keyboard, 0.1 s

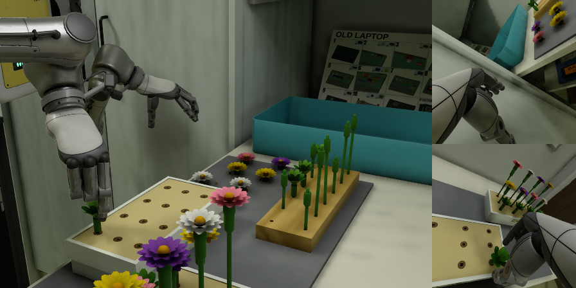R -191 338 677, 0 100 2, 48 2 -88, 33, tips 13 17 134, 16 84 136, 7 47 80, -11 44 71. L -123 387 1269, 18 92 34, -98 21 -4, 104, tips 9 10 133, 25 -112 135, 6 -113 135, -11 -113 131. Base. Camera 459, 0 34 94, 100 1 0

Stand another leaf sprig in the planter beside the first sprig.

R> r9
